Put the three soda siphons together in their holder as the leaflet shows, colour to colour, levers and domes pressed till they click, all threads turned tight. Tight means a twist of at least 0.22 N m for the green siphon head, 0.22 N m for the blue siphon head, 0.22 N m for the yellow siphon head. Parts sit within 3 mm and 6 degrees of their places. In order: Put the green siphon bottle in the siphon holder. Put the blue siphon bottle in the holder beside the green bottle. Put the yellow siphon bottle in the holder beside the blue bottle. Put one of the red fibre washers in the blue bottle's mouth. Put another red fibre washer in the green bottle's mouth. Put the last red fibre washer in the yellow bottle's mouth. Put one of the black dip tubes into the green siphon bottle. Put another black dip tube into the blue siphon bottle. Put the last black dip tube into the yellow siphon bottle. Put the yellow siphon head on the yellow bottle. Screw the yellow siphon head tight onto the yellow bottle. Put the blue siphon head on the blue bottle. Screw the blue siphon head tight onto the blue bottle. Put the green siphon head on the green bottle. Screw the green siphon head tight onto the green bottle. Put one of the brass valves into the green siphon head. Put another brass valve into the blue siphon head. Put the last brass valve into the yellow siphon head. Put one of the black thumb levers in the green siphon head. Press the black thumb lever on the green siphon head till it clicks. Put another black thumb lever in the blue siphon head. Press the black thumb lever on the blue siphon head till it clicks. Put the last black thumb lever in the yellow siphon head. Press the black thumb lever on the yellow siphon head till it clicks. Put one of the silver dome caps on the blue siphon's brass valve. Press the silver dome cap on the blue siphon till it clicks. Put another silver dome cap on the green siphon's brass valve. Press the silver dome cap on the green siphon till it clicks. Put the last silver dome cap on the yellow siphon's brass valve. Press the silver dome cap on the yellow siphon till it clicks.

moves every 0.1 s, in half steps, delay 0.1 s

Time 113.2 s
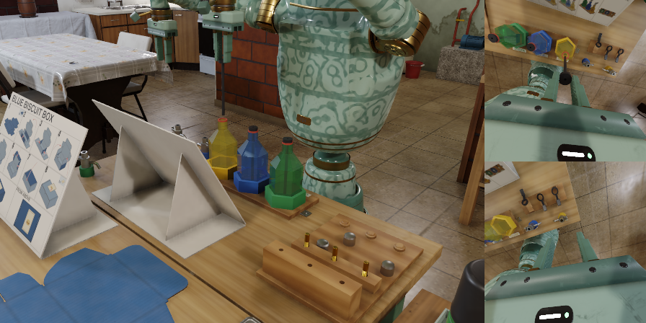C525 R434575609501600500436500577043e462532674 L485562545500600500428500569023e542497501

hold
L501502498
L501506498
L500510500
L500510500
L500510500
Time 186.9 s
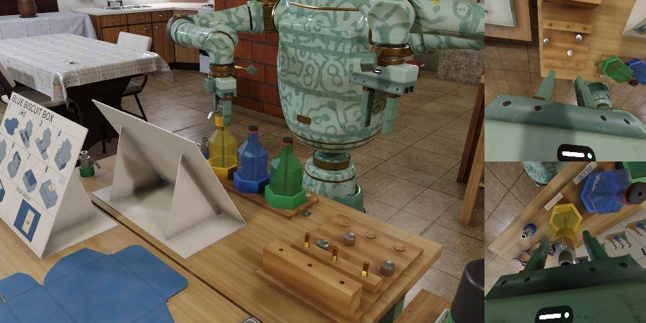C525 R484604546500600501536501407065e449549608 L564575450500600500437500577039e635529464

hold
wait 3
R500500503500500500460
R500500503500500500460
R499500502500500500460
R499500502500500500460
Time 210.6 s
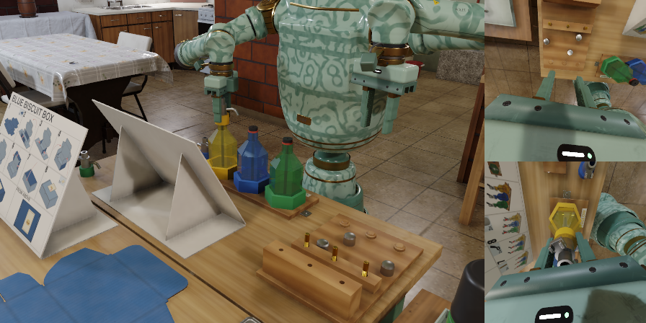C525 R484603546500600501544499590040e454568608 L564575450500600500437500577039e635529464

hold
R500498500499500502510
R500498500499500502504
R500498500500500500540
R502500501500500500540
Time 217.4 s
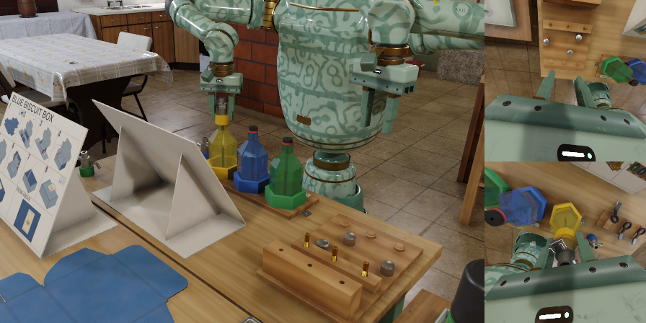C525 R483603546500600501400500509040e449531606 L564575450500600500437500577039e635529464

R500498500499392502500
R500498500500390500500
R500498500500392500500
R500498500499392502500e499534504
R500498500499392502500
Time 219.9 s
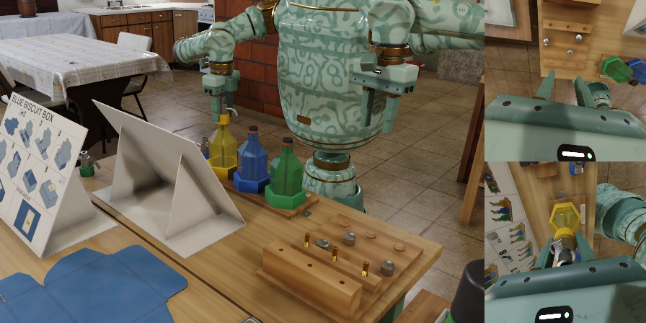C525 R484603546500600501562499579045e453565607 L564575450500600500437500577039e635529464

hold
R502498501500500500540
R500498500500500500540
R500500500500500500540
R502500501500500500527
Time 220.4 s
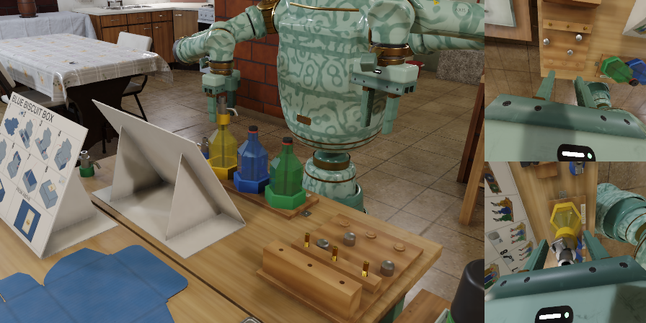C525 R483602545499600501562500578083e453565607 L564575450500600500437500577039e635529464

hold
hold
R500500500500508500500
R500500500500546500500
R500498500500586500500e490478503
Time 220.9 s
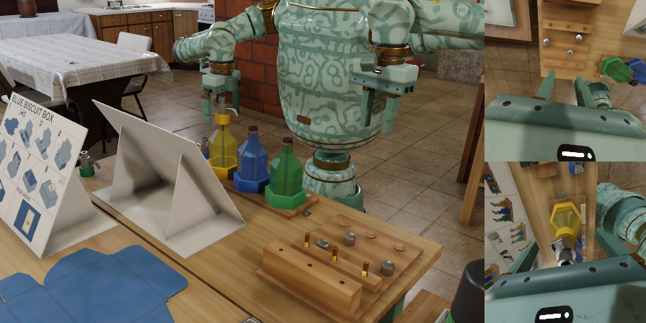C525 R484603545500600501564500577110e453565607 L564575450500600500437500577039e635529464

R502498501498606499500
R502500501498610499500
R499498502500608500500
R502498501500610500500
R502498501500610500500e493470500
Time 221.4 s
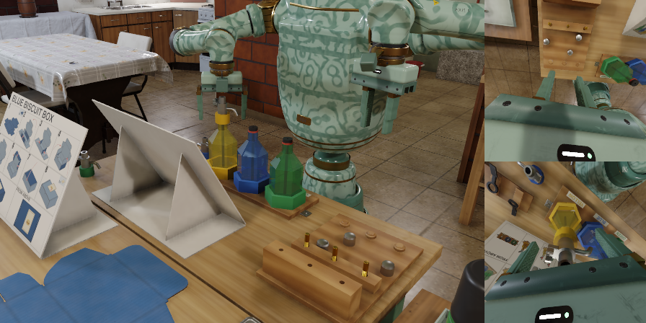C525 R484603546500600501600500496110e450557608 L564575450500600500437500577039e635529464

R500500500500608500500
R500500500500610500500
R502498501498612499500
R502498501498610499500
R499500502501608498500
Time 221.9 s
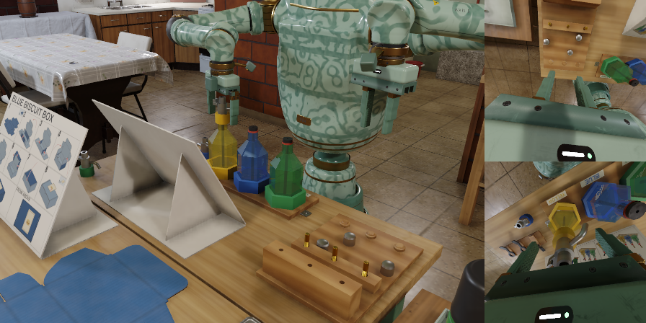C525 R484603545499600500547501412110e449548608 L564575450500600500437500577039e635529464

R500500500501610498500e500474497
R502498501500610500500
R502498501500608500500
R502500501500608500500
R500500500500610500500
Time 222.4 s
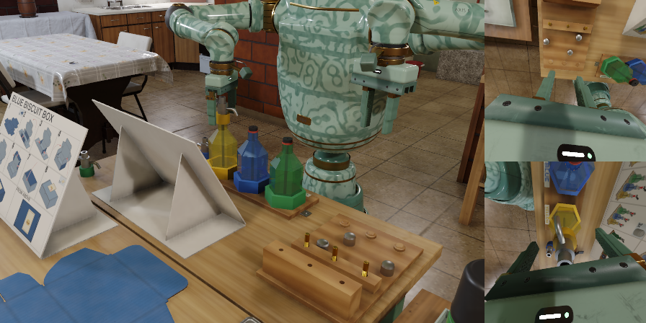C525 R484603546500600501449500414110e448540607 L564575450500600500437500577039e635529464

R500498500500608500500
R502498501500610500500e501472498
R502498501498610499500
R502500501498610499500
R502500501500610500500
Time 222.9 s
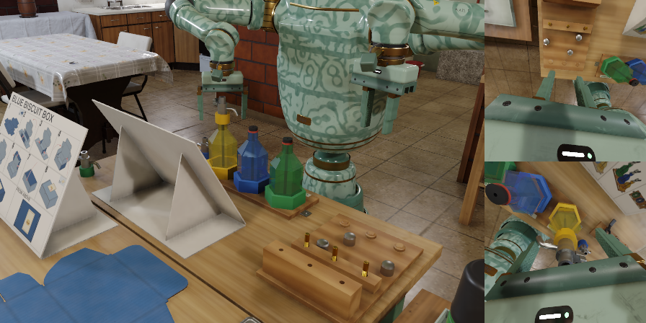C525 R484603545499600501401499489110e449531606 L564575450500600500437500577039e635529464

R502498501500610500500
R500498500500610500500
R499500502498610499500
R499500502498608499460
R502498501500608500460
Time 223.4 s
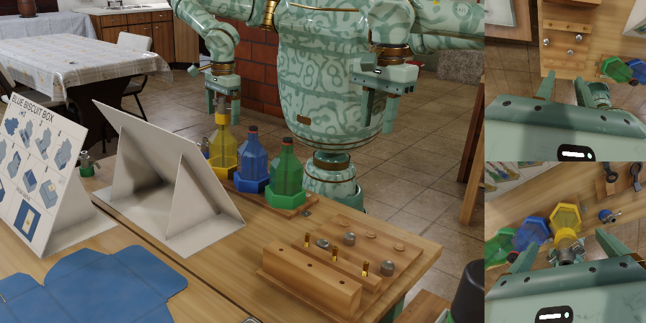C525 R483603545499600500448499586110e451522604 L564575450500600500437500577039e635529464

R502498501500602500460e510472493
R500498500500564500479
R500500500500522500500
hold
hold
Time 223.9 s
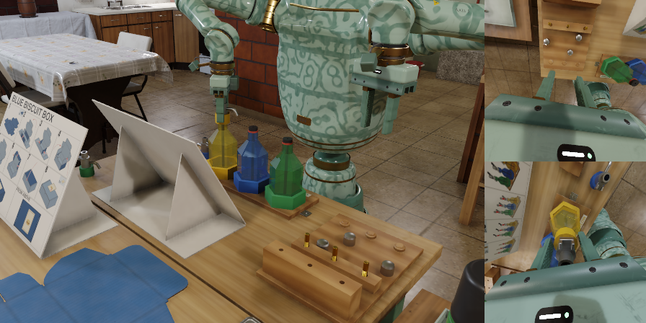C525 R483603545499600501515499599049e453517602 L564575450500600500437500577039e635529464

R502498501500500500497
R502498501500500500496
hold
R500500500500500500497
hold
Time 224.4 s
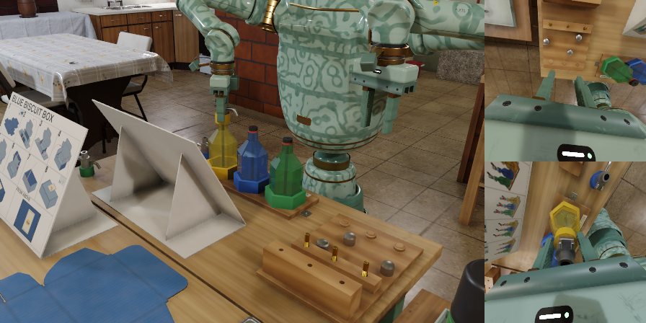C525 R484602545499600501515499599045e453516602 L564575450500600500437500577039e635529464

R499500502500500500497
hold
R500498500
hold
hold
R500498500500464500490
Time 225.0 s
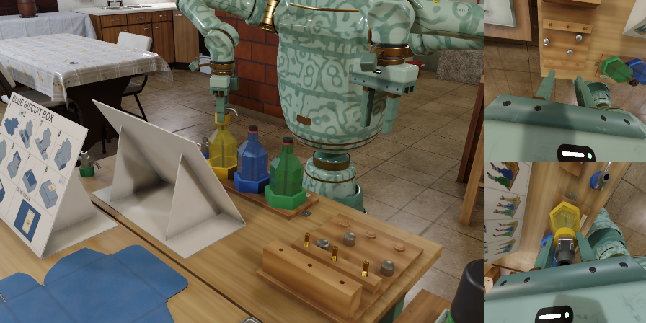C525 R484603546499600501515499599040e453517602 L564575450500600500437500577039e635529464

R500498500500428500490
R500498500498414499490
R500498500500412500500
R500498500500412500500
R500498500500412500500
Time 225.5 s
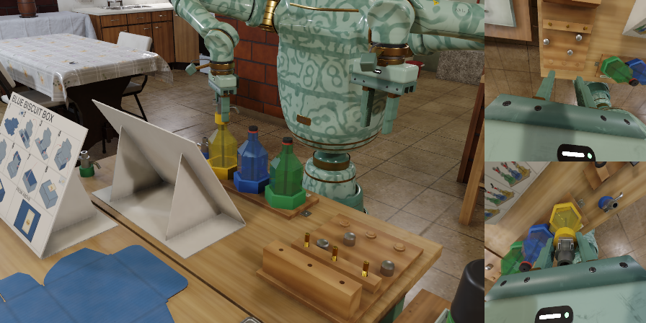C525 R483603546500600501457499590040e451522604 L564575450500600500437500577039e635529464

R500498500500412500500
R500498500500420500500
R500498500500450500500
R502498501500482500500
hold
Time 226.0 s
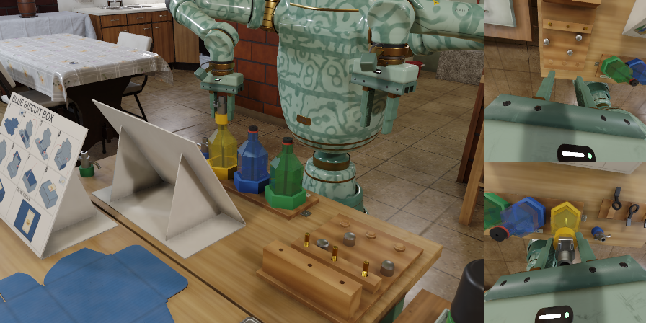C525 R483602546500600501410499543040e450528605 L564575450500600500437500577039e635529464

hold
R500496500
R500494500500498500500
R500494500500494500500
R502494501499488502500
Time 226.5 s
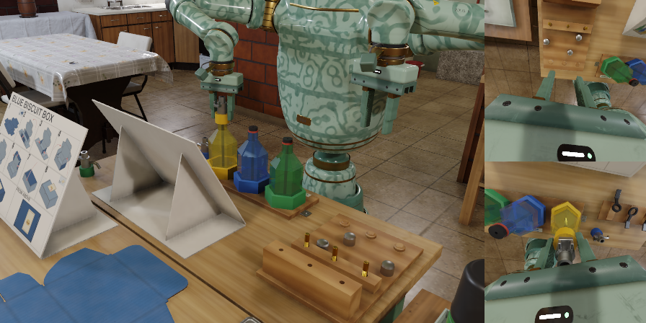C525 R483602545500600501408500539040e450528605 L564575450500600500437500577039e635529464

R502494501499484502500
R500496500500482500500
R500496500500484500500
R502496501500484500500
R502496501499484502500
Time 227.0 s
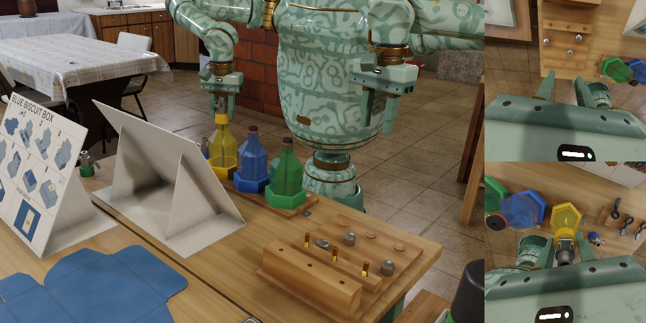C525 R483602545500600501403500525040e449529606 L564575450500600500437500577039e635529464

R502496501499484502500
R500494500500484500500
R500494500500484500500
R500496500500484500500
R500496500499484502500
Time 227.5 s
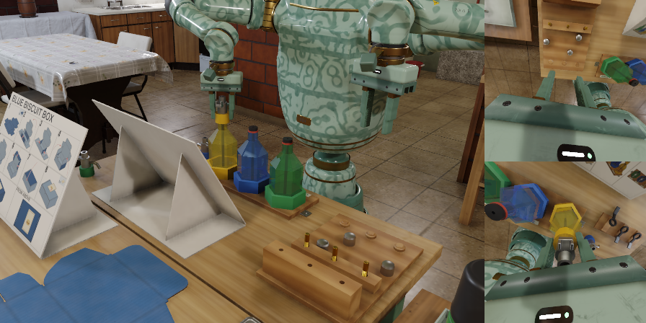C525 R483602545500600501401500510040e449530606 L564575450500600500437500577039e635529464

R502498501500484500500
R502498501500484500500
R500500500500490500500
hold
hold
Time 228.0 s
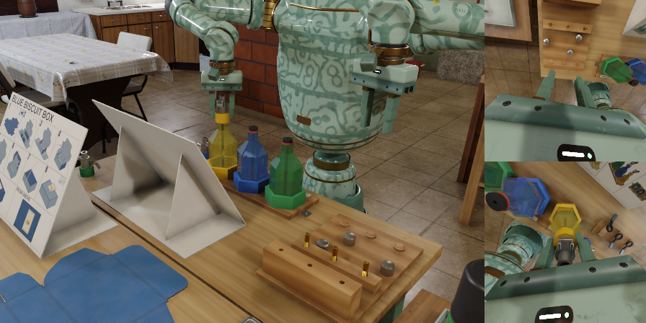C525 R483602545500600501400500498040e449531606 L564575450500600500437500577039e635529464

hold
R502494501
R502490501
R500488500
R500490500
R499490502
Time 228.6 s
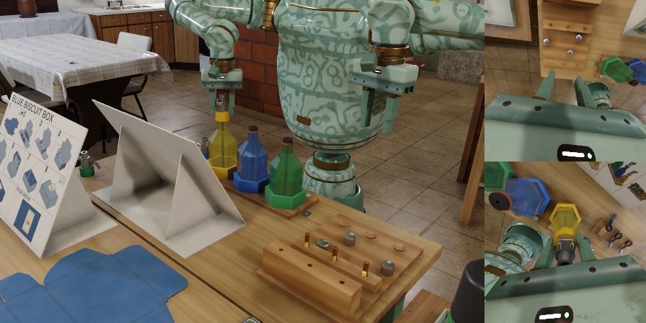C525 R484600545500600501400500498040e449530606 L564575450500600500437500577039e635529464

R500488503
hold
hold
hold
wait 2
R501484498500506500500
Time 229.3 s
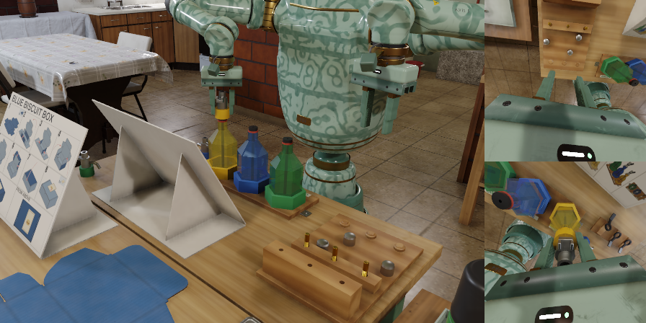C525 R483599546500600501400500498040e449528607 L564575450500600500437500577039e635529464

R501470498500510500500
R502462501500512500500
R502464501500512500500e501478508
R502464501498512499500e502482507
R502468501500510500500
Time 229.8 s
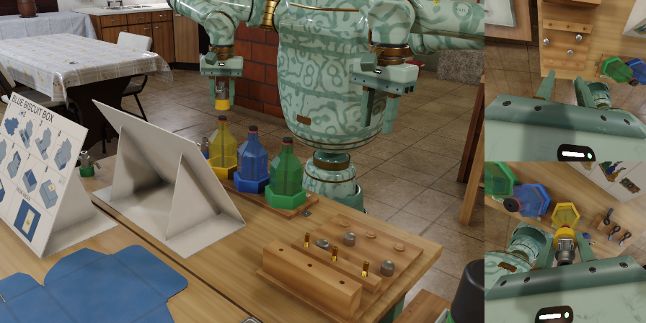C525 R484592545500600500400500507040e450524607 L564575450500600500437500577039e635529464

R500478500500506500500
hold
hold
hold
hold
R490496517500508500500 L487502518500502500500
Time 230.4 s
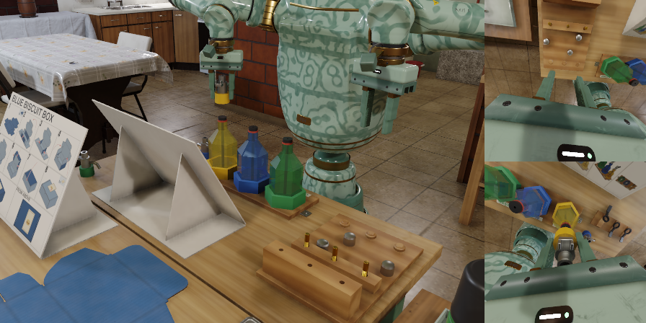C525 R484588545500600500401500512040e450521608 L564575450500600500437500577039e635529464

R474490536500516500500 L470506538
R458484558500524500500 L451508561500504500500
R446482574500530500500 L440508575500506500500
R439480580500532500500 L434510583500506500500
R438480581502534501500 L433512585500506500500
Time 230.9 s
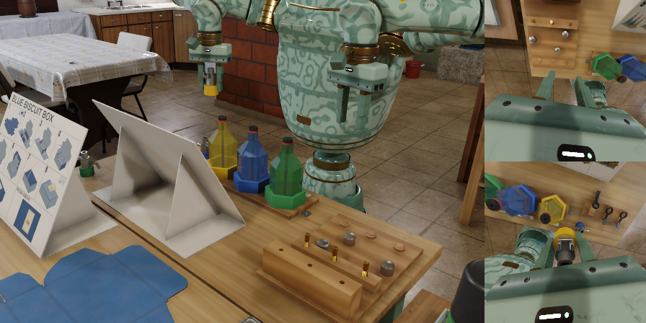C525 R475585556500600499404500528040e448519623 L554577461500600500439500579039e627524461

R438480581502534501500 L433514585500506500500
R437478583502534501500 L431512584502506501500
R439478584503534500500 L430512585502508501500e402462502
R440480582502536501500 L430512585502506501500
R441480578502534501500 L431512584502506501500
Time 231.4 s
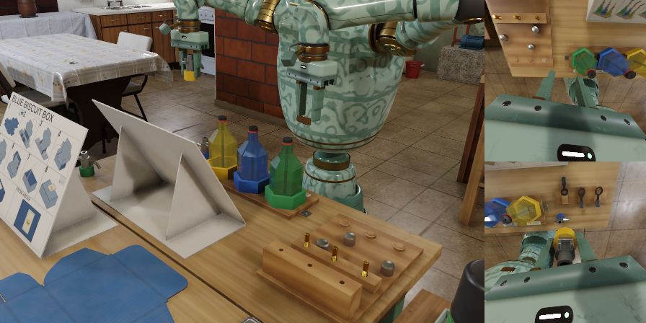C525 R457579580500600500420501559040e452520650 L534581486501600499445501583039e603513459

R444482573502530501500 L431510584502506501500
R456484560500524500500 L431512584502506501500
R467488545500518500500 L431512584500506503500
R479492529502512501500 L431512584500508503500
R489494515502508501500 L431512584502508501500
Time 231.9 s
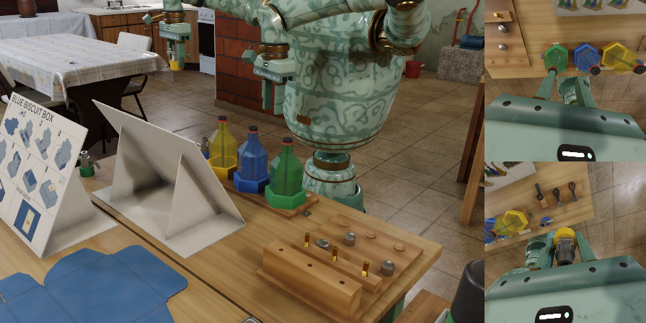C525 R445576596500600499435501576040e458525667 L515585509501600499449501586039e574508466

R495496506 L431512584502506501500
L429512584502506501500
L429512584499506502500
L431512584500506503500
L437512580502506501500
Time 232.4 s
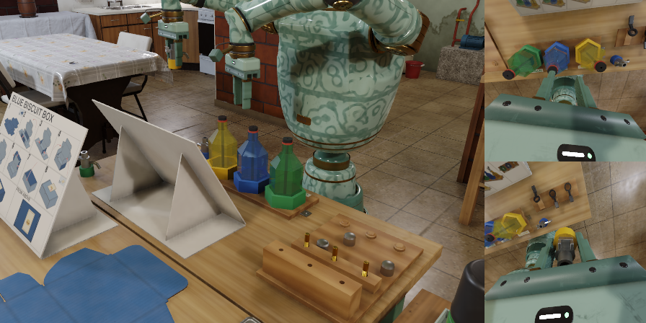C525 R444575598500600500437500578040e459526668 L497589531501600499455501589039e549509482

L440516572502506501500
L457526553
L475534531500502503500
L488528513
L495516504
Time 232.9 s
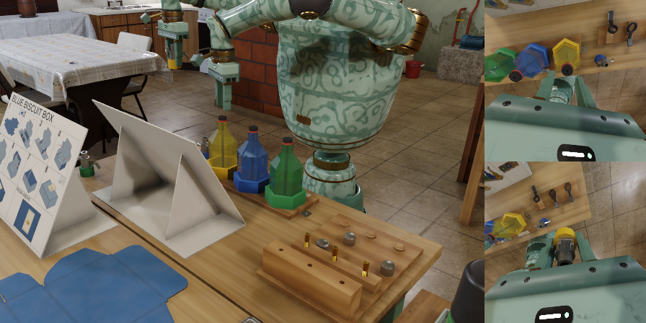C525 R444575598500600500437500578040e459526668 L485596545501600500458501591039e535516497

L500506500
hold
hold
L500500500
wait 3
L500508500
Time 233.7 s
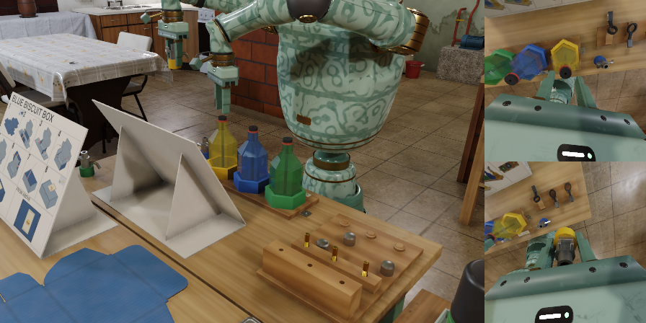C525 R444575598500600500437500578040e459526668 L485597545500600500458500591039e534518497

L498516499
L500520500
L500518500
L500514500
L500510500
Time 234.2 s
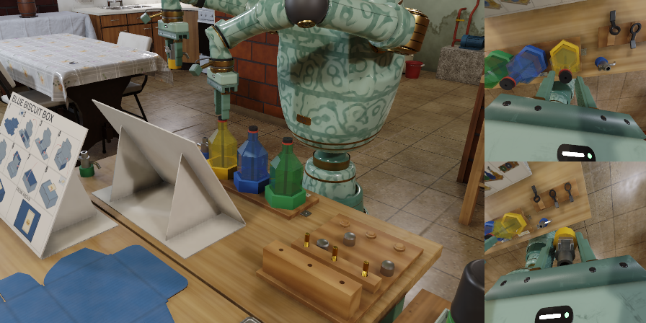C525 R444575598500600500437500578040e459526668 L484602545500600500458500591039e533520497

hold
hold
hold
L503500500500500500461
hold
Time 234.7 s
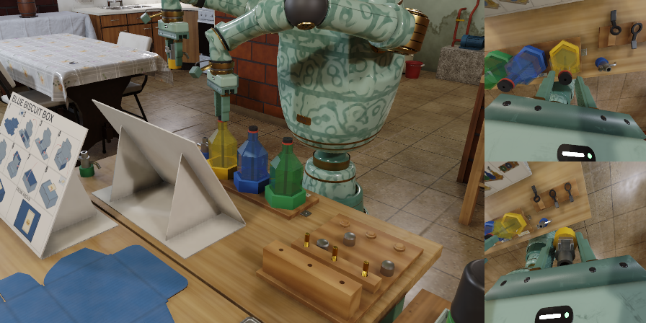C525 R444575598500600500437500578040e459526668 L484603545500600500458500591034e533521497

hold
L500500500
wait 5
L500498500500500500510
L500498500500500500505
hold
hold
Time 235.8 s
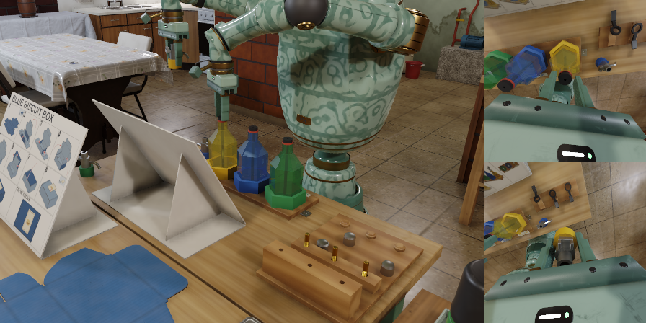C525 R444575598500600500437500578040e459526668 L484603545500600500458500591033e533521497

L502500501500500500511
hold
hold
hold
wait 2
R515502483500492500500 L505478496
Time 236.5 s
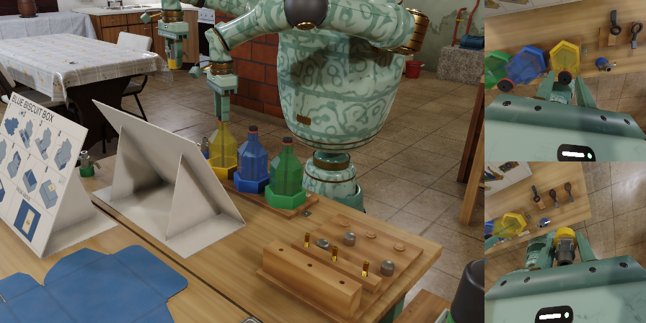C525 R444575598500600500437500578040e459526668 L484603545500600500458500591039e533521497

R530504462500484500500 L511458488
R546506440500476500500 L529456467500498503500
R557510425500470500500 L547466445499496502500
R566512417500464500500 L560474428500494500500
R567512415498464499500 L567480418501494498500
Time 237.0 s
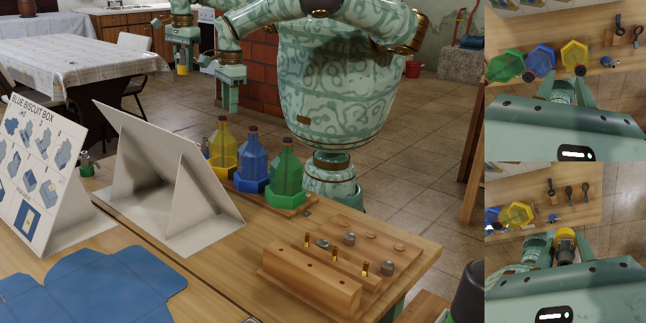C525 R453577586500600501425499566040e454522658 L490595539499600500457500590039e539514490

R567512415498464499500 L571482416501494498500
R567512415498464499500 L574482415500494500500
R567510415498464499500 L574482415498494499500
R566512417498464499500 L572482414498494499500
R563512420498464499500 L571482416500492497500
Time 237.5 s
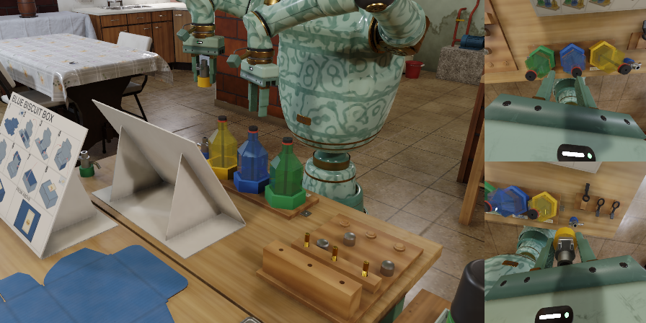C525 R472581561500600501406500534040e449518631 L510589514499600500451499587039e562509472

R559514426497468500500 L571482416500492497500
R544520443497476500500 L572482414498494499500
R528526466500486500500 L572482414498494499500
R512524484500492500500 L571482416500494497500
R505516494 L570482417500494497500
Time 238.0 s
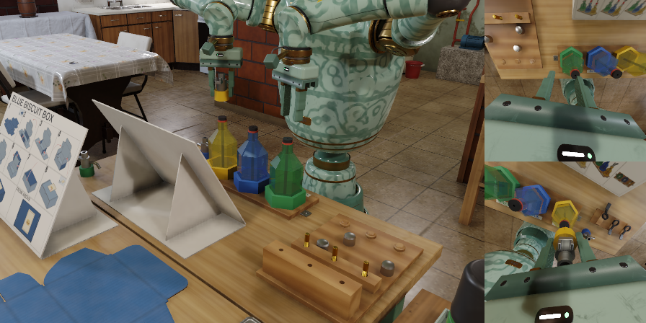C525 R484587546500600501401500512040e450520609 L530584491499600500446499584039e591511461

R501506498 L571482416498494499500
L572482414498494499500
L572482414500492500500
L571482413498492499500
L569484416500494497500
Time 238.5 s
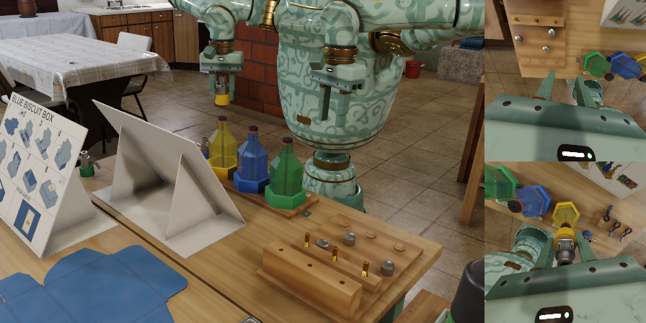C525 R484588546500600500401500512040e450521608 L548579468498600500441499580039e619519460

L565484421500494497500
L557486432
L545490449498496499500
L528492468
L513494482
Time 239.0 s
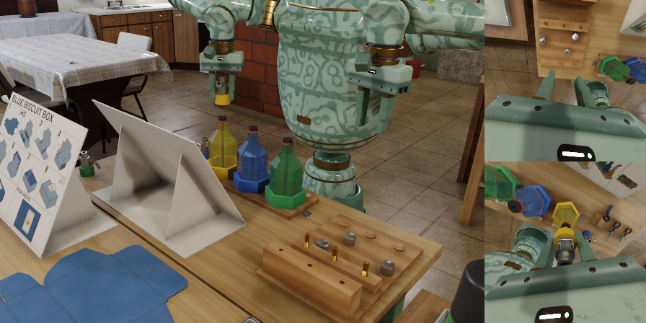C525 R484588546500600500401500512040e450521608 L563576451499600501437499578039e634528463

L506498492
hold
hold
hold
R500504500
R500510500
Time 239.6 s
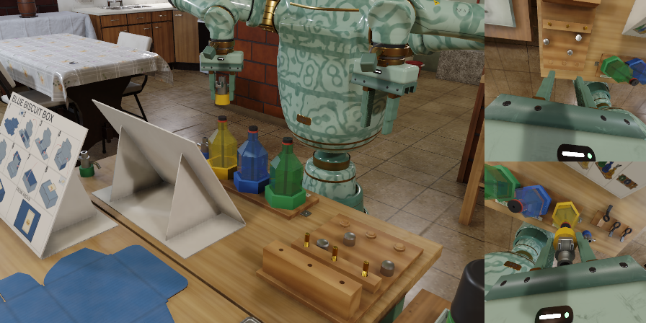C525 R484588546500600500401500512040e450521608 L564575450499600500437500578039e635529464

R500518500500502500500
R499524502
R499526502
R499526502
R500520500
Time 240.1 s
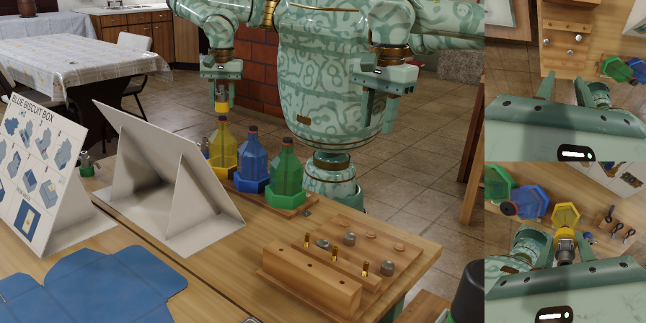C525 R483595546500600501401500513040e450525607 L564575450500600500437500578039e635529464

R502516501
R502512501
R500510500
R500508500
R500506500
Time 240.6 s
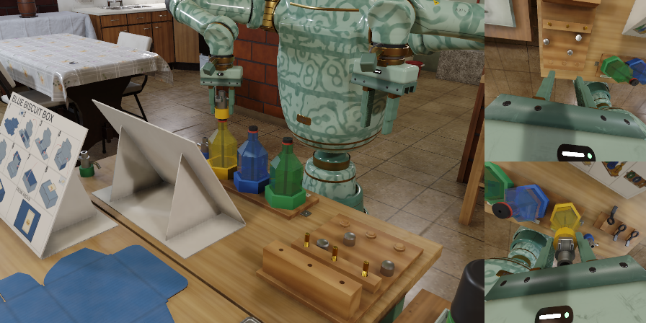C525 R483599545500600500401500512040e449528607 L564575450500600500437500578039e635529464

R502504501
hold
hold
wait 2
R500500500500502500500
R499500502
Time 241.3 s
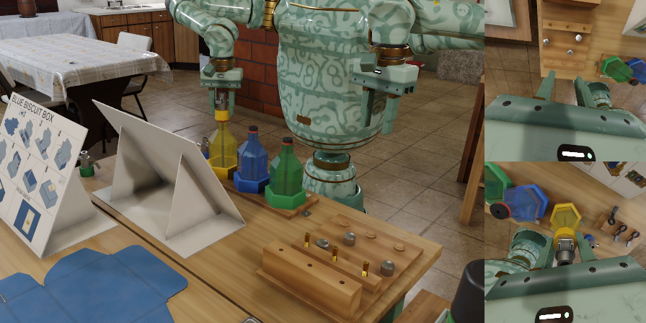C525 R483600546500600500401500513040e449529606 L564575450500600500437500578039e635529464

R500502503
R502502501
R502504501
R500504500
R500504500
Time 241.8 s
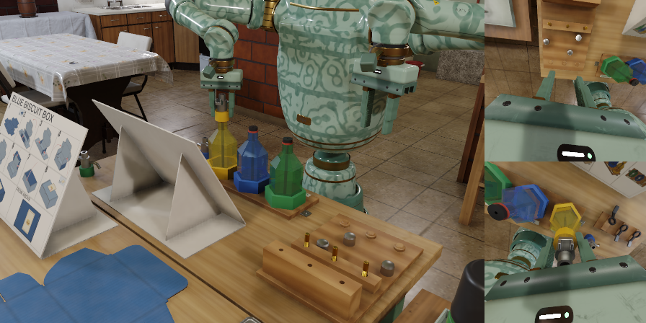C525 R483601546500600501401500513040e449529606 L564575450500600500437500578039e635529464

R500504500
R502504501
R502504501
R500506503
R500510503
R500498500
